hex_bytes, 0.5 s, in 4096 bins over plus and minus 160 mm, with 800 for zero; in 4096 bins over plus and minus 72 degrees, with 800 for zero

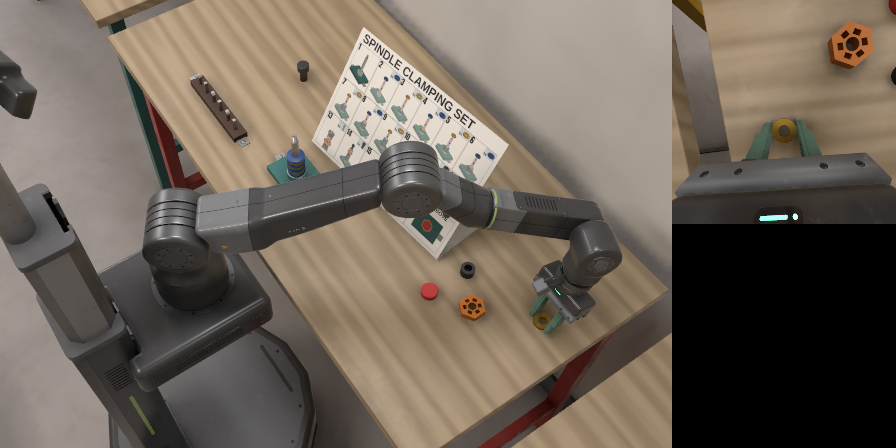R 409 1384 685, -23 96 -14, -50 0 86, 35. Base. Camera 2249, 0 83 55, 100 0 0

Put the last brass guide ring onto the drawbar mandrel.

85A88E7937FD8047FFBCF800800800
